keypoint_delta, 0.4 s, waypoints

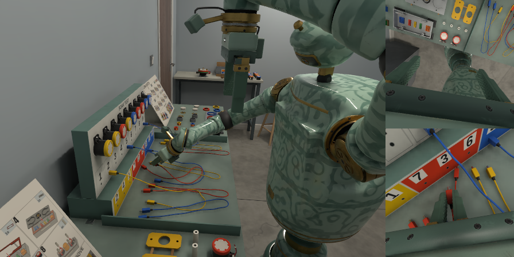R -140 548 953, -62 71 34, 49 0 87, 12. L 84 129 491, 0 100 0, 0 0 100, 110. Base. Camera 620, 1 38 93, 100 -4 0

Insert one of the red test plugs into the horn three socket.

R496450475497500479479500461 L500499500 B500500500
